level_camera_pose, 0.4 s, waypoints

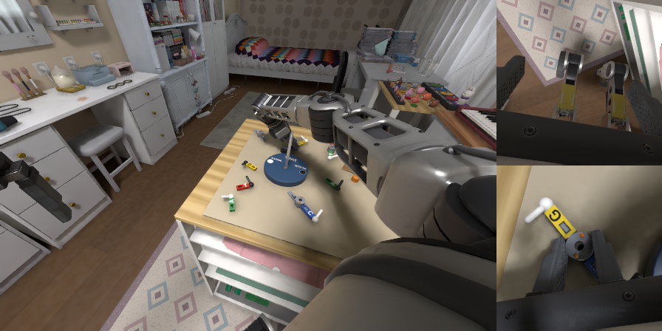R 184 413 603, 64 76 4, 6 0 -100, 27. L -308 216 114, 0 100 0, 82 0 57, 110. Base. Head -34 41. Camera 445, 0 66 75, 100 0 0
R546603401564576504506500400027 L423554278500600500582500557110 B500500500 E500500

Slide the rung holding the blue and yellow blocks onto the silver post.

R546599401564576504506500400021 E501500
